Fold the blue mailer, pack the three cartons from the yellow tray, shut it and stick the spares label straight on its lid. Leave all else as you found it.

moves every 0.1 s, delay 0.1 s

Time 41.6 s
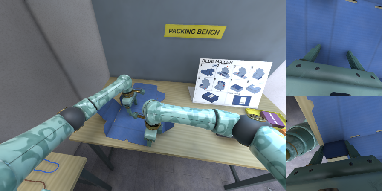C542 R511631312500600500522500598066e580569290 L484635362516599495472499404084e434580307 E509543

R500501502501500500497
hold
R500500502500500500500
R500498503493500501500
R501496505486500503497
R501495506483500504500
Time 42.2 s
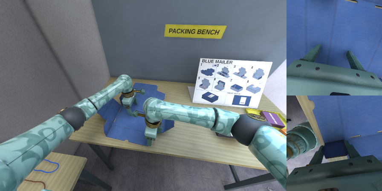C542 R511630312498600492522508597065e579569291 L484635363516599495472499404084e434580307 E509543

R501496507483500504500
R501496507483500504500
R501496507483500504500
R501497507483500504500
R501497509485500504523
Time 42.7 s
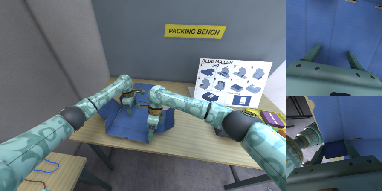C542 R512627315492591460520541589065e574567293 L484635362516599495472499404084e434580307 E509543

R503495518497500502500
R505492529511501498529
R508489534518501496500
R509489534520501495500
R509491532520500495500
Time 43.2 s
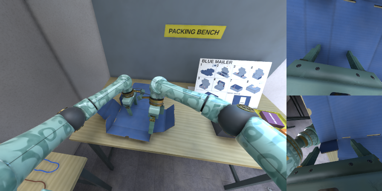C542 R513622326492593465520536591101e569563295 L484635363516599495472499404084e434580307 E509543

R508494527521500495500
R505497518521501494500
R503498506520501494500
R499501489517500496500
R493504475513500498497
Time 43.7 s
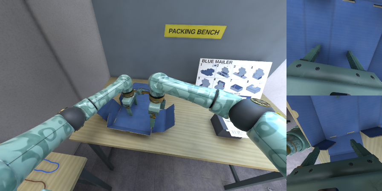C542 R515616333500600498522502597100e575558296 L484635363516599495472499404084e434580307 E509543

R478508473509500501500
R464511477505500505497
R455511479503499508500
R455509480502499509497
R456511485502499509500e477520496
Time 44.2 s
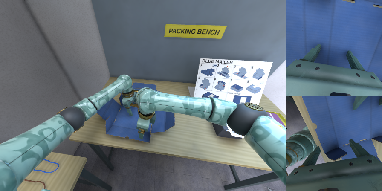C542 R499619319492599509522493597091e574561295 L485635362516599494472499404084e434580307 E509543

R455514492502499509497e474523494
R456518501502499509500
R456521507503500509497
R456522509503500509500
R459521509503499509497
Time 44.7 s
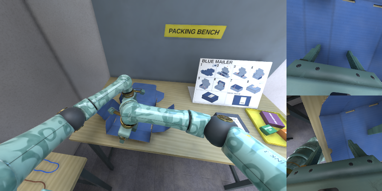C542 R475628318477596513522492597085e560572292 L484635362516599494472499404084e434580307 E509543

R474513506
R491504503501500502497
hold
R501501502500500501497
hold
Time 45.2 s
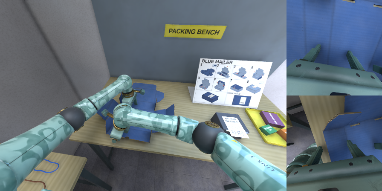C542 R466633319470594515522491597076e551577289 L484635362516599494472499404084e434580307 E509543

R500501501500500500497
hold
R500500501500500500497
hold
R500500501500500500497
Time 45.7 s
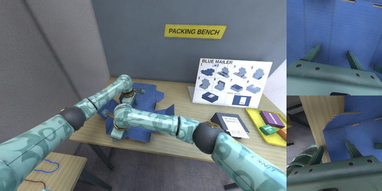C542 R466633319470594515522491597070e551577289 L484635362516599494472499404084e434580307 E509543

R500501501
R500501501500500500497
hold
R501502503500500500495
R504505508500498500500
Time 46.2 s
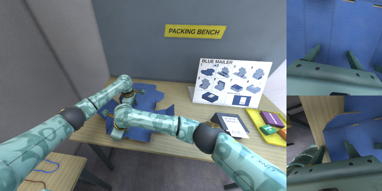C542 R466633320470594516522491597059e551577289 L484635362516599494472499404084e434580307 E509543

R506505513501497500500
R504495513504498499500
R503485513507500498490
R504481514509500498500
R505481515507500498489
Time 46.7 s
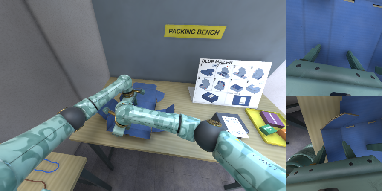C542 R468630324471593521518484597051e552576290 L485635363516599495472499404084e435580307 E509543

R505483516504500499500
R505489518500501500494
R503502514494500501500
R502516510489500502495
R501528505487500502500
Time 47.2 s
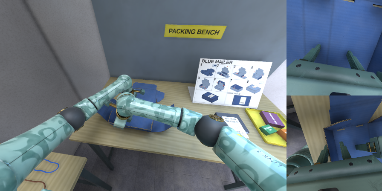C542 R469625330470594519518486597030e552572292 L484635363516599495472499404084e434580307 E509543

R501529501489500502500
R501518500494500501500
hold
hold
R501502502500500500470
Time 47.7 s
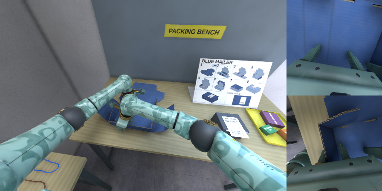C542 R469634330469595507519499598030e548575289 L484635363516599495472499404084e434580307 E509543

hold
R501502503
hold
L499509500501498499500
L499499502501494499500
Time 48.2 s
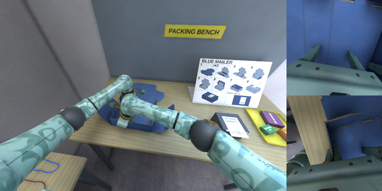C542 R470634331469595508519498598002e548575289 L484635362516599494472499404085e434580307 E509543

L499491503501490499500
L500491502
L500495500
L500499500500499500500
hold
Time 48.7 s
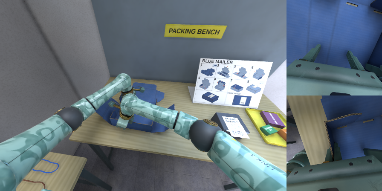C542 R470633331469595508519498598002e548575289 L484632363517598497481500402085e432580306 E509543

hold
R500505498 L488496515505500504523
R501509498 L477492531509500509500
R501512498 L472491536510499510500
R502515498 L470492532510499509500
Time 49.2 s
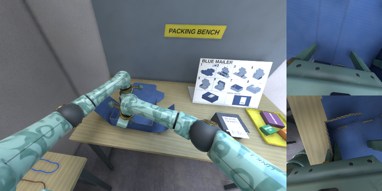C542 R469634331469595508519497598002e548575289 L478630371509599505481507402108e433577308 E509543

L464496521506500506500
R502516498 L460499509
L471500496
L488500486
L496494485
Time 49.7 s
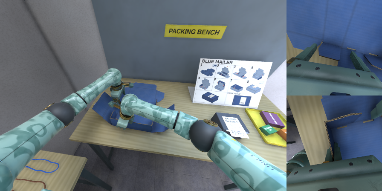C542 R470634331469595509519497598002e549575289 L463628377502599512481512403108e426575308 E509543

L497488488
L497486486498500500500
L496485482496500501500
L495487479494500501500
L495489478492500501495
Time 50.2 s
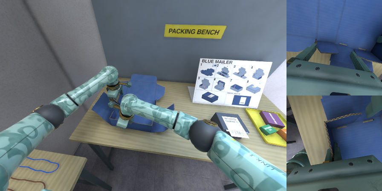C542 R469634331469595508518498598002e548575289 L460620369502599511481512403109e417575306 E509543

L496492478490500502500
L496496479490500502491
L496499481491500502500
L496502484493500501488
L497505486495500501500
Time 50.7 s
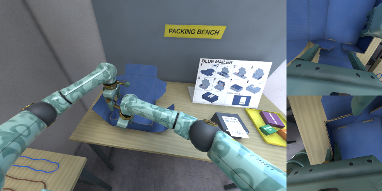C542 R469634331469595508518497598002e548575289 L458616358499600500481500402084e412572306 E509543

L497506489497500500492
L498507490
L499507492500500500500
L499508495501500500500
L499507498501500500500
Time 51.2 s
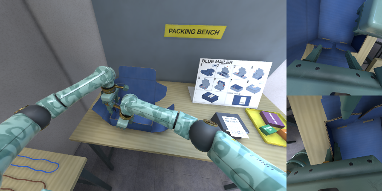C542 R469634331469595508518497598002e548575289 L457617353500600499481499402076e408573303 E509543

L500506500500500500500
L500506501
L500505502499500500500
hold
R502515500498501501523
R502513500 L498507502
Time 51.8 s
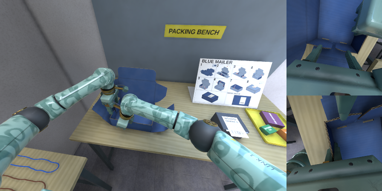C542 R470634331469595508518498598004e548575290 L457618352500600501481501402076e407574302 E509543

R501505501 L497509501
R501502502
R503496502
R510478501
R516460498500500500500 L499509501
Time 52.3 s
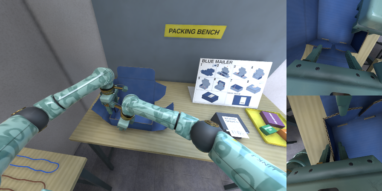C542 R471633330468595507519499598025e549575289 L457618352501600501481501402075e406573302 E509543

R521452497
R522453497500501500500
R526463500500506500500
R530475502500512500500
R534483504501516500500
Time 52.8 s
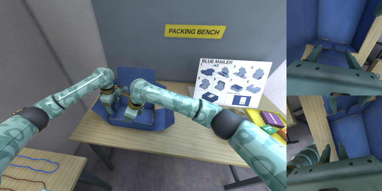C542 R483611329468594510525498597025e564567294 L457618352501600501481501402075e406573302 E509543

R535487505501517500500
R535489505501518500500
R536489505501518500500
R536489505501518500500
R535490505501518500500
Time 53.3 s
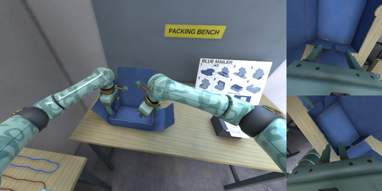C542 R500604331472594522552496585025e582561293 L457618352501600501481501402075e406573302 E509543

R535490505502518500500
R535489505502518500500
R536489505501518500500
R536490505501518501500
R534493504501517502500
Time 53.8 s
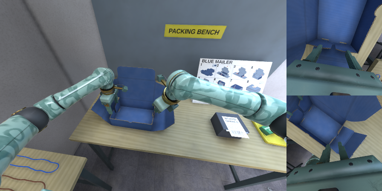C542 R519598333481592533578493563025e597556288 L457618352501600501481501402075e406573302 E509543

R532496505502516503500
R530500505502515506500
R529503505503515510500
R528505506503514511500
R528506506503514511500
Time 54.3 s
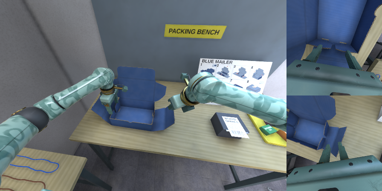C542 R538597335482588543594502534025e610555279 L457618352501600501481501402075e406573302 E509543

R527506506503514511500
R526507505503514511530
R526509505504514511500
R523513505504514511500
R516523503503513512500
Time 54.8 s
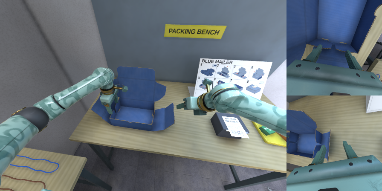C542 R551600337478582553597519512055e621561265 L457618352500600501481501402075e406573302 E509543

R510532503502512513500
R506536502502512513500
R504537502502512513500
R498533503502510514500
R488525505502508514500
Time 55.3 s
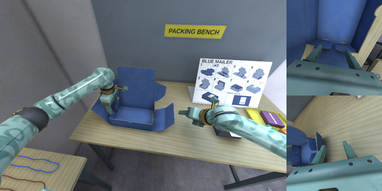C542 R557618338472573563589544489055e624571253 L457618352500600501481501402075e406573302 E509543

R470511508502505513500
R454500509502502512500e479521514
R453493509503501513500
R459491509503500515500
R463492508503500515500
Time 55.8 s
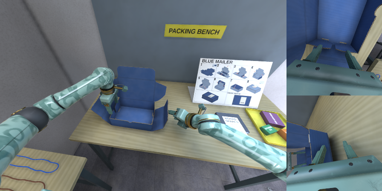C542 R538620341459561568574565486055e615583255 L457618352500600501481501402075e406573302 E509543

R463494508502500513500
R466495507501500508500
R469496507
R474497506
R478498505
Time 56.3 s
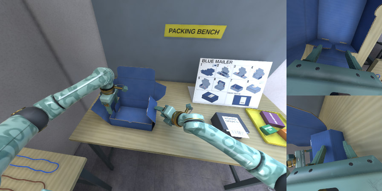C542 R520617345450552570563577488055e604591259 L457618352500600501481501402075e406573302 E509543

R487499503
hold
hold
R499501501
hold
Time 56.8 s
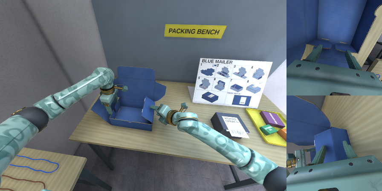C542 R516616345450552570563577488055e599593262 L457618352500600501481501402075e406573302 E509543

R499501501500499499497
R498504501498499492500e497494509
R497508501497500485496e491492516
R497510501496500482500 Le503507498
R498511501496500481495
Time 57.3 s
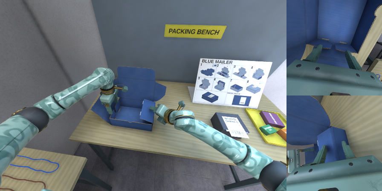C542 R515618346458560568573567487048e598592265 L457618352500600501481501402075e406573302 E509543

R499512501496500481500
R499513501495500481496
R499515501495500481500
R499516501496500481496
R500515501496501481500
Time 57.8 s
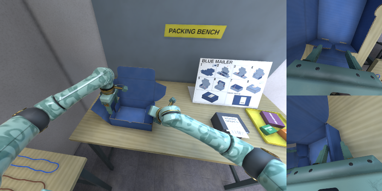C542 R515622346478574564590541484040e589589274 L457618352500600501481501402075e407574302 E509543

R501514501496501481495
R501512501496500482500
R503511500496500483490e481495510
R506509500497500487500
R508507500497500491500
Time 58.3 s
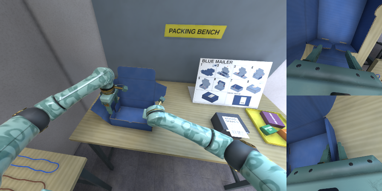C542 R515629345506580559598506482022e577588279 L457618352501600501481501402075e407574302 E509543

R507505500498501495500
hold
hold
R502503501499500499478
hold
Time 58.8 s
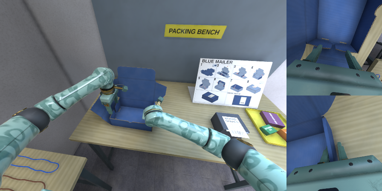C542 R517629345511580558598500482022e576588280 L457618352501600501481501402075e407574302 E509543

R502503501
hold
R504503502500501501500
hold
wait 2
R504506502500501501509
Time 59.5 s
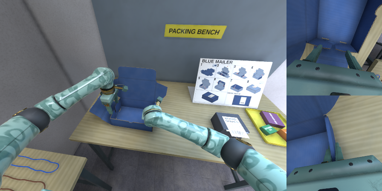C542 R517630345511581558598499482008e575588280 L457618352501600501481501402076e407574302 E509543

R504509502
R504512502
R504516502
R504518501499501501509
R504520501
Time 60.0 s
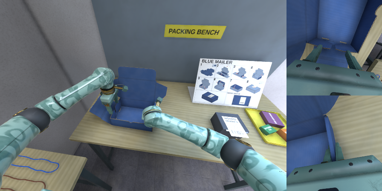C542 R516630345511580558598500482009e575588281 L457618353501600501481501402076e407574302 E509543

R504518502 L498509501
hold
hold
hold
R504512503 L498490501
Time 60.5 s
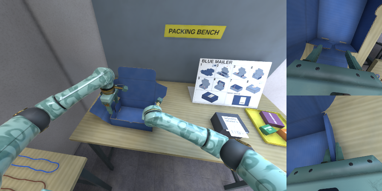C542 R516631345510582556598500482010e574588280 L457618353501600500481501402075e407574302 E509543

R504510503 L498473501500500501460
L498465501501497499460
R504509503 L498470500501494497460
L495481501502489495479
L494491501502486493500
